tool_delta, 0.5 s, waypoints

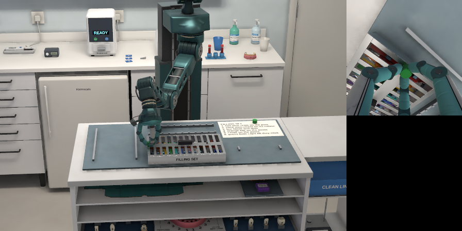R -94 1076 2116, 0 100 -2, -25 2 97, 13, tips 0 -13 151, 15 9 151, -13 8 151. Base. Camera 1139, 0 41 91, 100 0 0

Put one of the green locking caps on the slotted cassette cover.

R500501499500500500501t500498500i501500500m499500500 B500500500
